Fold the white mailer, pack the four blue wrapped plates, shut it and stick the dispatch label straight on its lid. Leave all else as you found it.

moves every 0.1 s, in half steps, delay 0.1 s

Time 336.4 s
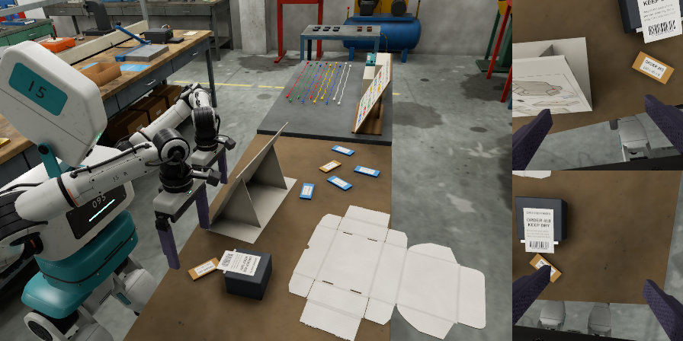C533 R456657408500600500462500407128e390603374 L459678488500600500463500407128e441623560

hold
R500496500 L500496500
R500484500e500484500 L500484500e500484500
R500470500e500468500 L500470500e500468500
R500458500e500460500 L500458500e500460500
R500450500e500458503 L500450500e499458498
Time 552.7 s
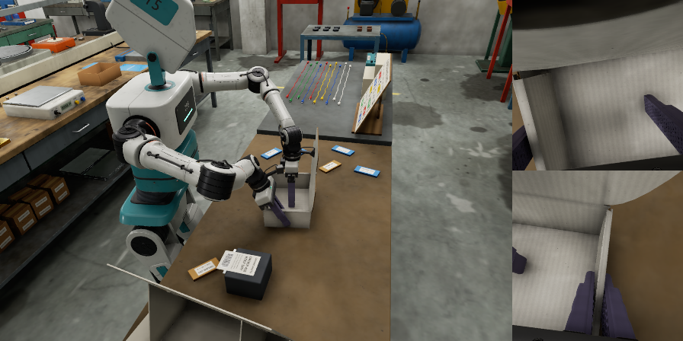C533 R519722501547588495488500401009e471632438 L526726545500600498489498401127e497627608

R501506502500500503496
hold
hold
hold
R501506504501500502504 L500478506
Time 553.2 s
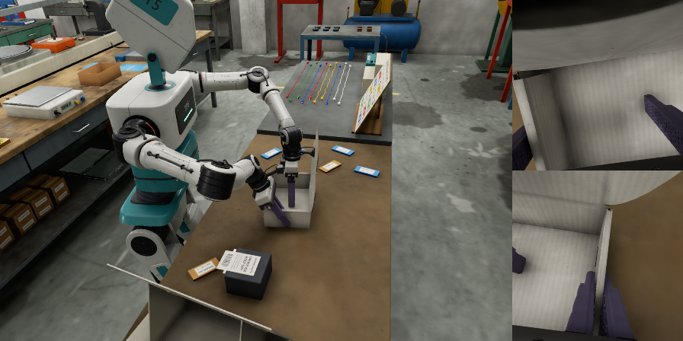C533 R519722501547588494488500401008e472632438 L526726545500600498489498401127e497627608

L501458507
L504468502
R499504498501500502497
L500500500
hold
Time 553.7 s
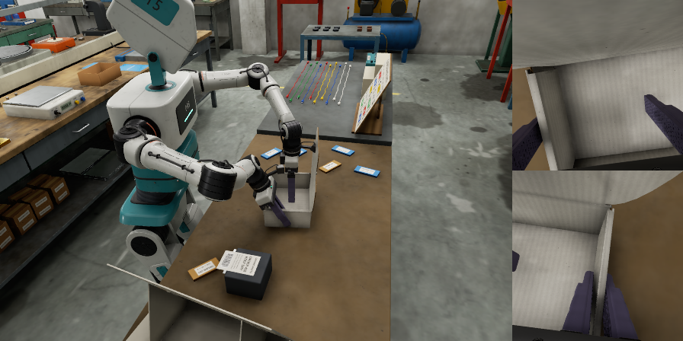C533 R519722501547588495489500401012e472632438 L526720546500600500489500401128e497623609

R500500500500500500500 L500500500
hold
hold
hold
R500500500500500500496
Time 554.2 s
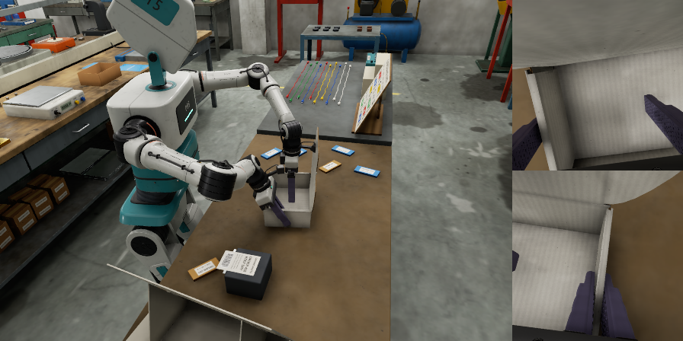C533 R519722501547588495489500401009e472632438 L526720546500600500489500401128e497623609

hold
L500492500
L500462503
L500436503
R501500502502500499504 L500428503
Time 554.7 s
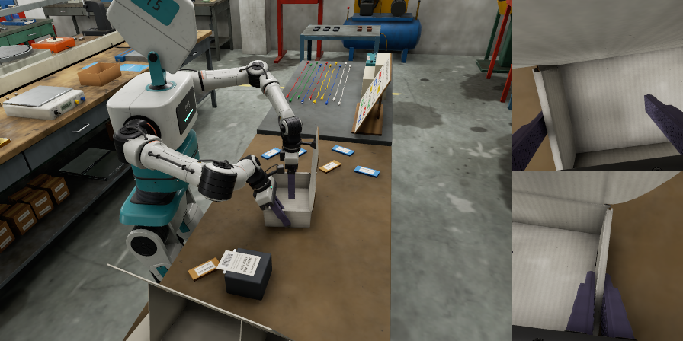C533 R519722501547588494489500401008e472632438 L526712546501600500489500401128e496619611

L501428504
R500500500500500500500 L501426504
L501436492497500503460
R500500500500500500497 L499464456490500503460
L499490422483500502460
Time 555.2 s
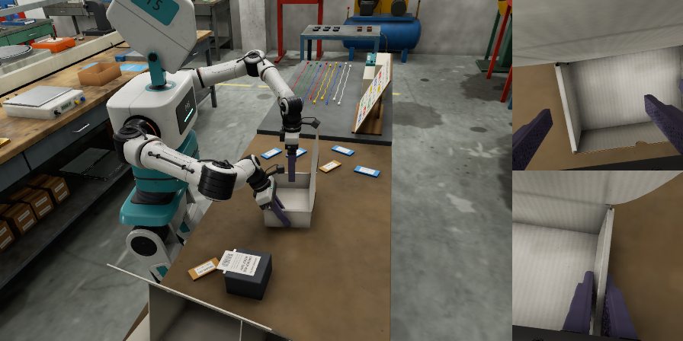C533 R519722501547588495489500401013e472632438 L526695543499600496489496401128e495612612

R500500500500500500497 L500504408480500501500e508514457
R500500500500500500497 L498506409480500501460
R500500500500500500497 L497508410480500501460
L495512409479500503460
L495514409479500503460
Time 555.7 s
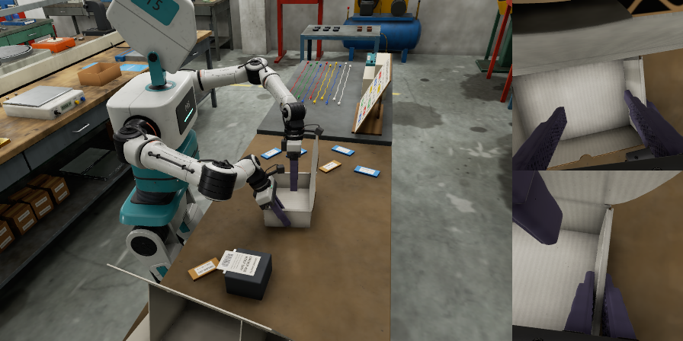C533 R519722501547588495488500401009e472632438 L526697517497597478489478403075e497618600

L495514412479500503460
L495512412480500501466
L496516422482500500500
L499526456
L501536489
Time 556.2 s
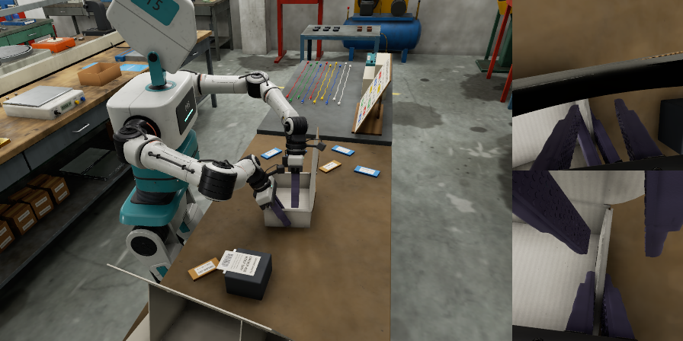C533 R519722501547588494488500401009e472632438 L525702497496593463490463408031e497627589

L498536501
R500500500502500499504 L501532502
L501536502500500500500
R500500500500500500495 L501544504
L501544504
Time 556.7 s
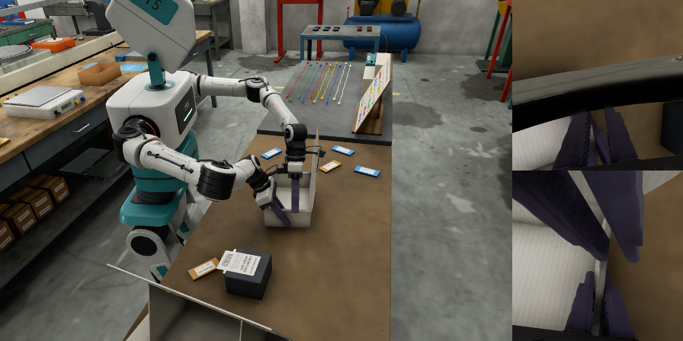C533 R519722501547588495488500401013e472632438 L525706496496592461490461408018e496630589

R501502502500500500496 L501544507
hold
L501546504
hold
hold
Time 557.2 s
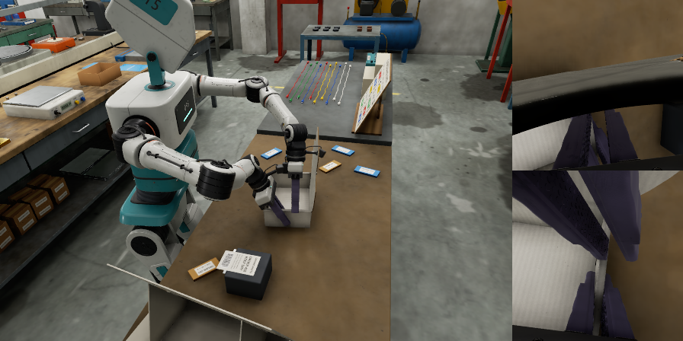C533 R519722501547588495488500401009e472632438 L525706497496592461490461408018e497630589

hold
hold
R504504499 L504504499500500500500
hold
hold
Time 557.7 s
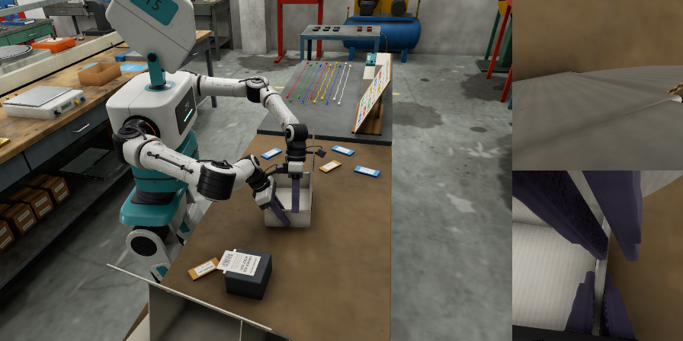C533 R519722501547588495488500401010e472632438 L525706497495592461490461408020e497630589

hold
hold
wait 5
R500504500500500500507 L498520501503500500500
L497534503
L497538505503500500500
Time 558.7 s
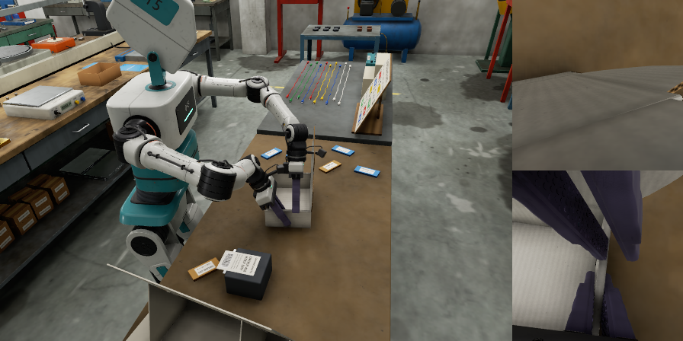C533 R519722501547588495488500401009e471632438 L525706497496592462490461408019e497630589

L497540505
L497542505
L497544505
L497546505
hold
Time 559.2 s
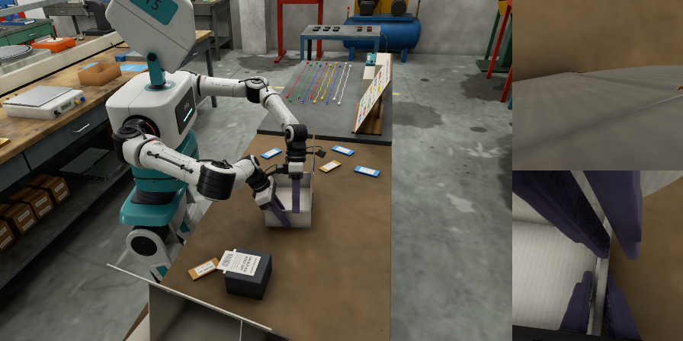C533 R519722501547588495488500401016e472632438 L525706496496592461490461409018e496630589

L498534507
L497520505506502500500
L497506503
L496492501
L497490500
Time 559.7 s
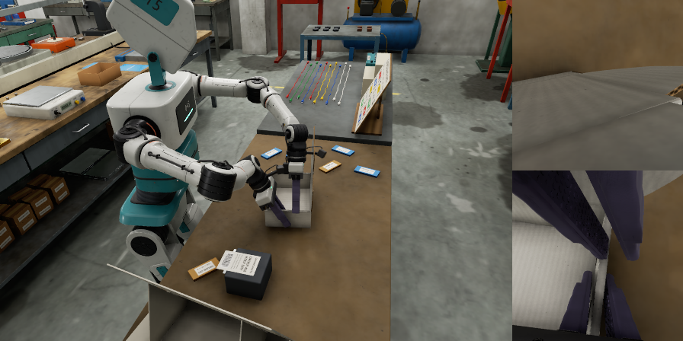C533 R519722501547588495488500401016e472632438 L525706497496593463490463408020e497629589

hold
hold
hold
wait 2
R497500500
hold
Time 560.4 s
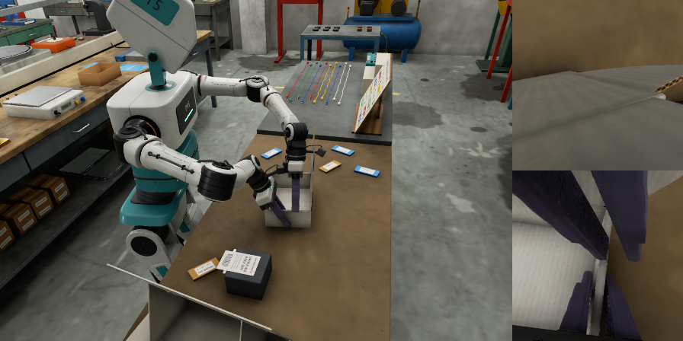C533 R519722501547588495488500401016e471632438 L525705497496593463489463408020e497629589

hold
hold
R500502500500500500528 L497470524501494502500
L493442551504490502500
L491448576504486502500
L490474593508484503540
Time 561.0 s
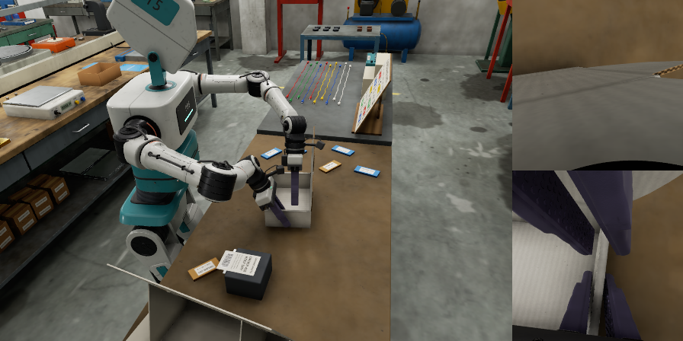C533 R519722501547588495488500401016e471632438 L524697504497593464494464407020e497622599

L494488600510482505540e494470582
R498494501 L495494602508482503540e488472584
R489458502 L497498603508482503540e484480582
R477418501 L498502605510482505540e482486574
R472402498 L498502605510482505540e478488572
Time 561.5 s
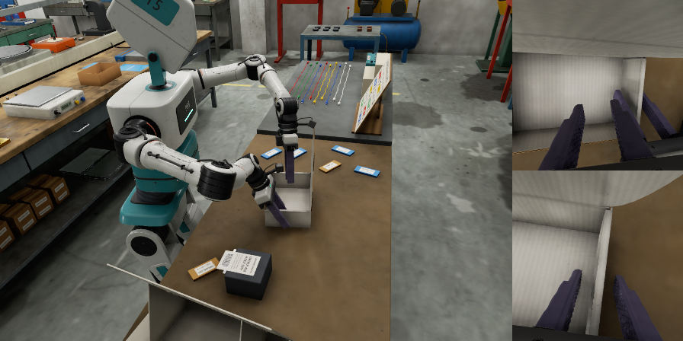C533 R517716501547588495488500401044e470627436 L522694532500596471512471405058e493615622

R467406489500500503532 L498502602508482503536e473490570
R457414474501500510500 L498504602510482502500
R448422461502500517500 L498504602511482504500
R444430450501500520500 L495506602510482505500
R442436445503500521500 L494508600508484503500
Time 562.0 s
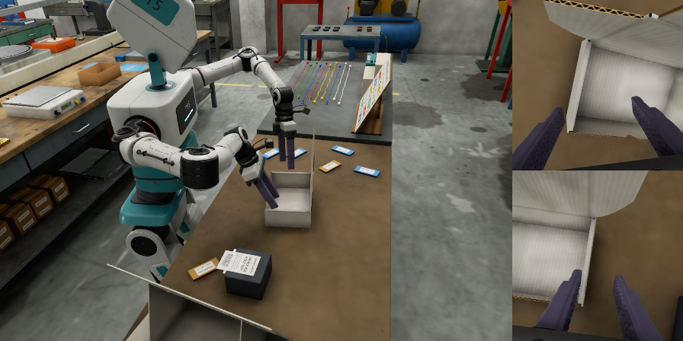C533 R505691494540592496489501401053e459613424 L521695561502598479530479407096e484614642

R440438443503500521500 L490512601508482503500
R441438440501500520500 L485518600510482502500e458500552
R441436440501500520500 L481522598511482504500
R439436442501500523500 L479524595508482503500
R439436442501500523500 L477526596508482503500
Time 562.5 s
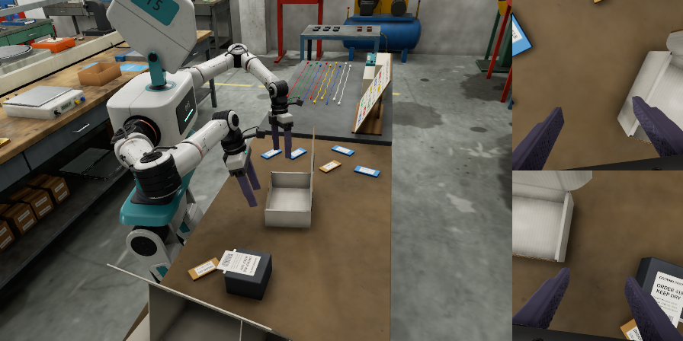C533 R489674478523597498489501401076e438609411 L517700589502599487546488412096e471616658

R440436443503500521500 L479526598510482502500
R441436440501500520500 L479526598511482504500
R442438442500500521500 L479526595508482503500
R452450454500500518500 L477526596508482503500e448514532
R465464469500500513500 L477526593510482502500e451512526
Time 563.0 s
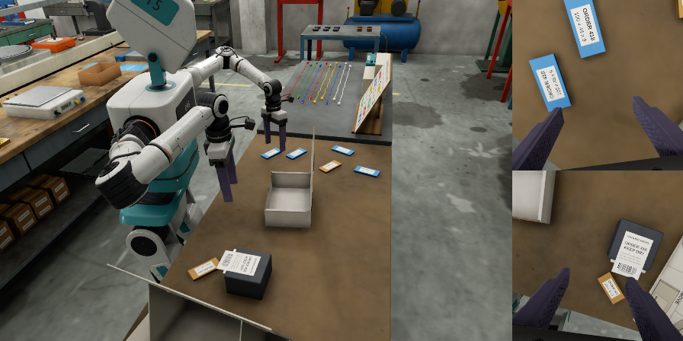C533 R473656462504600500490501401076e424610406 L510707616501600495561495421096e455621669

R482480482499502508500 L483520575507486502500e460512518
L488514553505490503500e474510512
L495506528e488506505
Le496498501
Re497496500 L500500500502500499500
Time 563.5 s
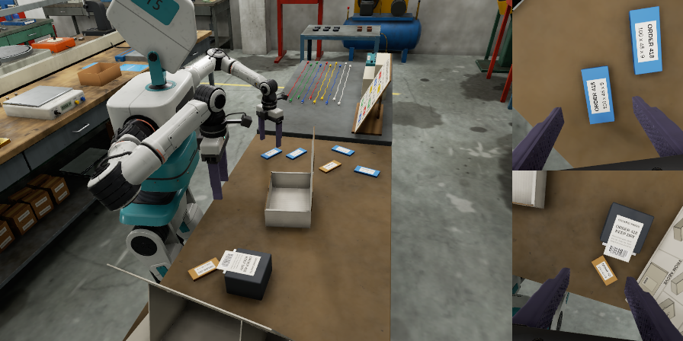C533 R470653459500600500489500401076e423610406 L507711631499600499568500427096e448623672

hold
L500500500
L500504500500500500480
L502522499
L503542497
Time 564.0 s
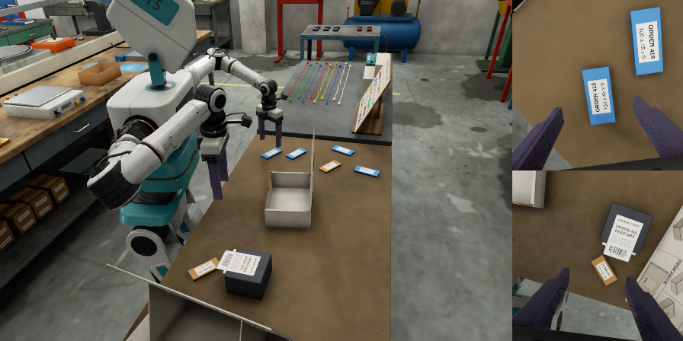C533 R470653459499600500489500401076e423609406 L507712631500600500568500427096e449622672

L503550497
L502550499
L500540500e509514498
L500528500e506514500
L500518500e504510499
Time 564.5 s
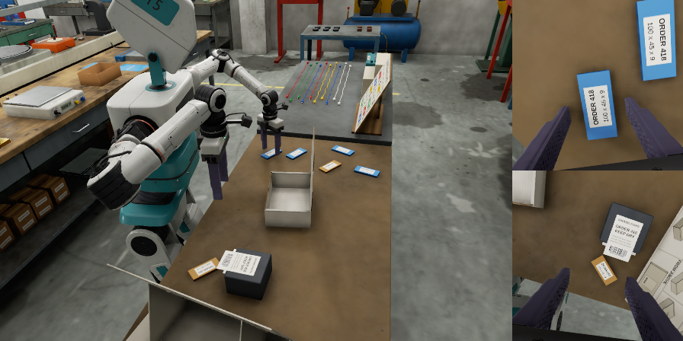C533 R470653459499600500489500401076e423609406 L507724630499600500568500427076e452625670

L502512499
hold
hold
L500500500500502500460
L500500500500502500460
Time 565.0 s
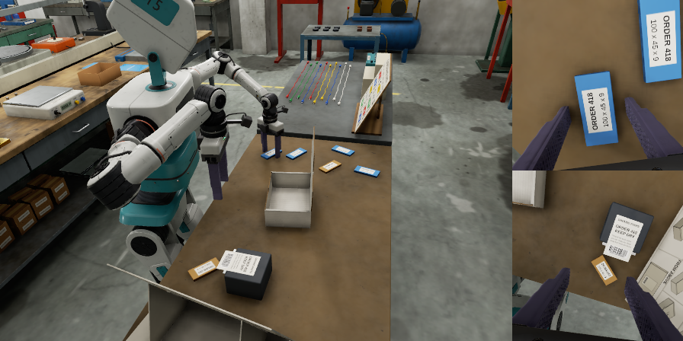C533 R470653459499600500489500401076e423610406 L507726630500600500568500427076e453626670

L500500500500500500460
L500500500500500500460
L498500501500500500480
hold
hold
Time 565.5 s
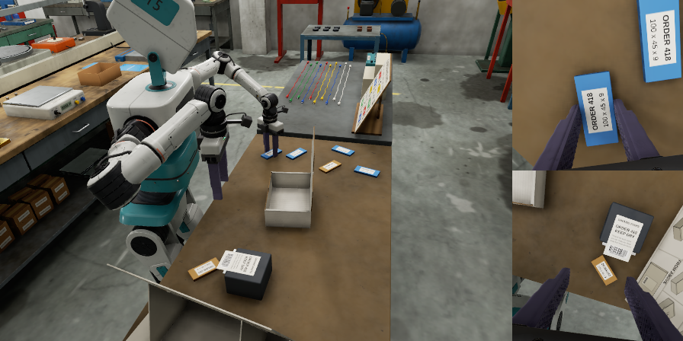C533 R470653459499600500489500401076e423610406 L507726630500600500568500427044e453626670

L500500500
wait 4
L501460492
L503420479
L509414455500510500500
L511430433500520500500
L512446419500522500500
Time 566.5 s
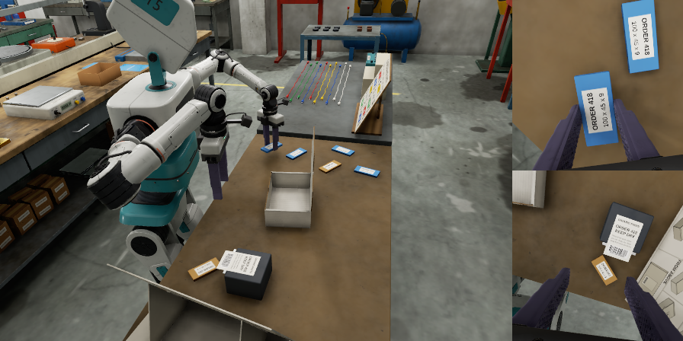C533 R470653459499600500489500401076e423609406 L508712623500600500564500423044e455622669

L511460411500522500500
L514466409500524500500e563476456
L514466406500524500500e562472452
L513466407500522500500e559476446
L513470407499522498500e557480440
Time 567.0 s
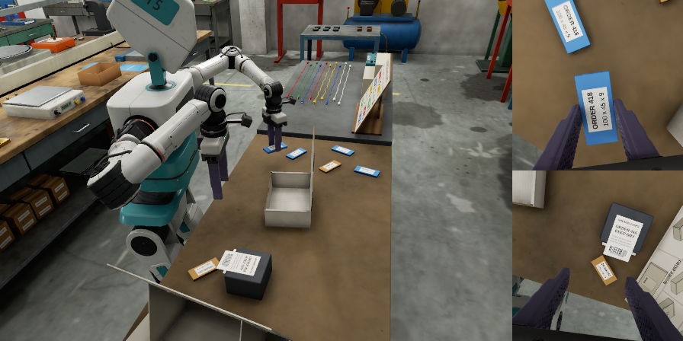C533 R470653459499600500489500401076e423609406 L512701598499600501545501411044e472616656

L513474407497524500500e553484439
L513480405497524500500e552486432
L513490405500524500500e551490424
L513498405500524500500e547494420
L513504405499524498500
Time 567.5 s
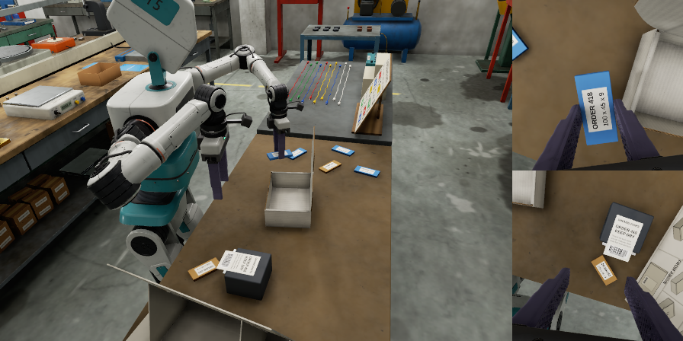C533 R470653459499600500489500401076e423609406 L516697572499600501524501403044e487613636

L513508405499522498500
L513510405499522498500
L513512405499524498500
L514510403499524498500
L513510407499522498500
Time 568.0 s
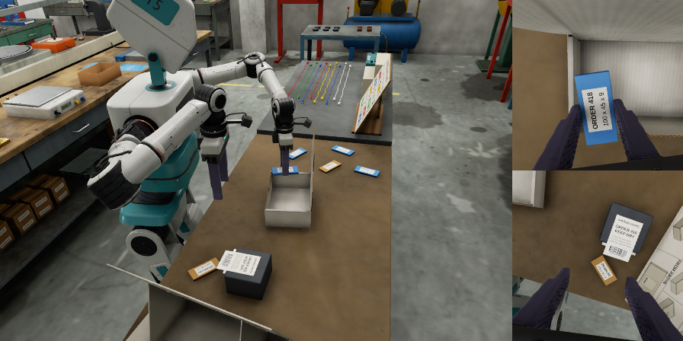C533 R470653459499600500489500401076e423609406 L520700545499600501501501400044e496617611

L510508426499518498500
L508506448499512498500
L506502474499506498500
hold
hold
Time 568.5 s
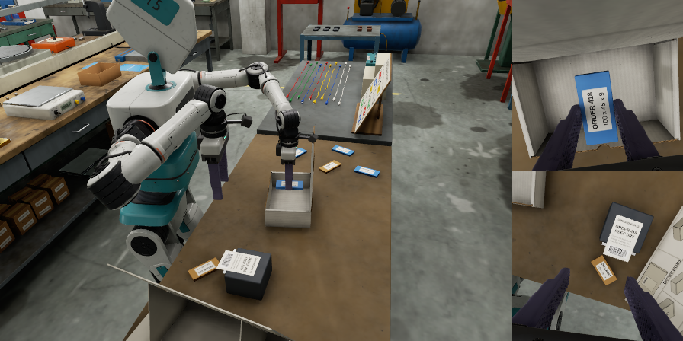C533 R470653459499600500489500401076e423609406 L522702530499600500489500401044e497619599

hold
L500498500
hold
L500518500
L503556500
L506584500
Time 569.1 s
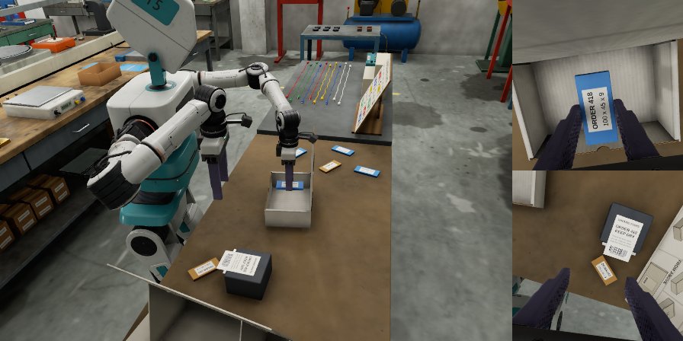C533 R470653459499600500489500401076e423609406 L522705530500600500489500401044e497623598

L506588500e500544484
L504572502e498532489
L501544502
L500522500
L500510500
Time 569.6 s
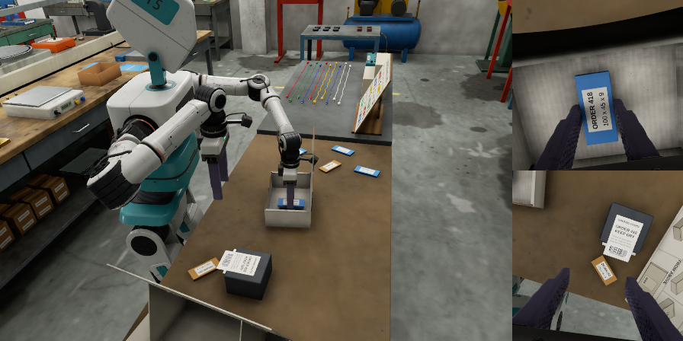C533 R470653459499600500489500401076e423609406 L523724530500600500489500401044e497631596

L500506500500500500519
hold
hold
hold
hold
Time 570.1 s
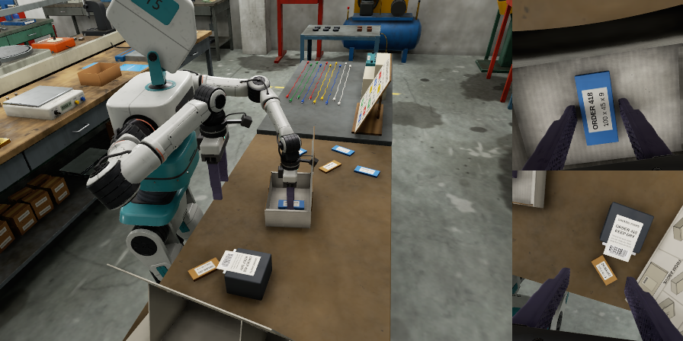C533 R470653459499600500489500401076e423609406 L523726530500600500489500401063e497632595

hold
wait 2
L500458500
L500416503
L502402509
L502408517500500500532
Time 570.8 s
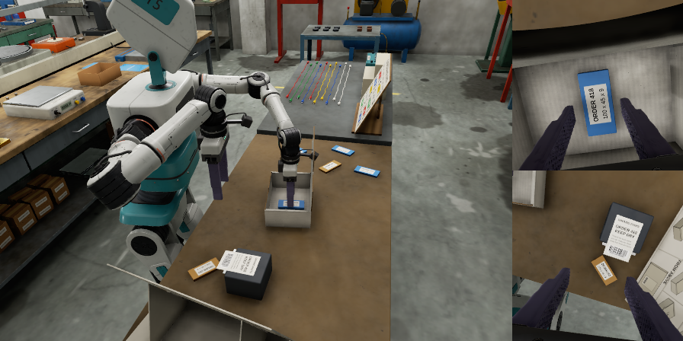C533 R470653459499600500489500401076e423609406 L523714531500600500489500401063e497624599

L506418537501492502500
L510432560501484502500
L511454577498480501500
L512472590500476500500
L513484595501474502500
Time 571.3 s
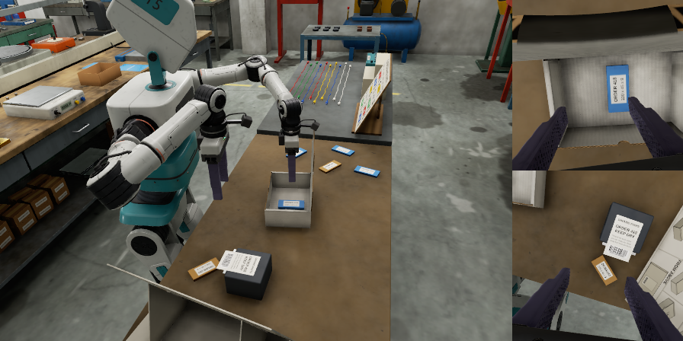C533 R470653459499600500489500401076e423609406 L525695546500600499502499400095e495615616

L514490596501476502500e477488575
L514494596501476502500e473490573
L516496595501476502500e474496565
L514502596501476502500
L513508595500476500500
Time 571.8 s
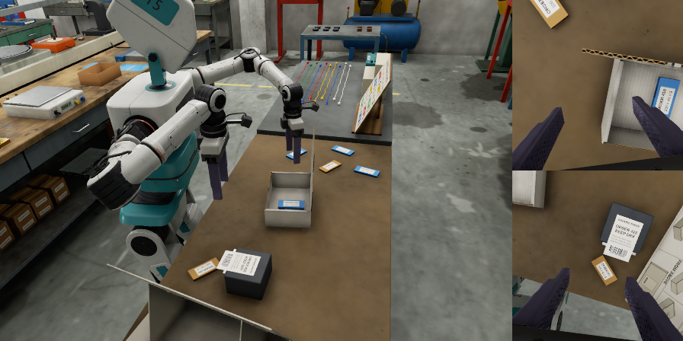C533 R470653459499600500489500401076e423609406 L529693573500600500525500403095e487613637

L514518593500476500500
L513526592501476502500
L513530592503476500500
L513534589503476500500
L513536589500478500500e472510535
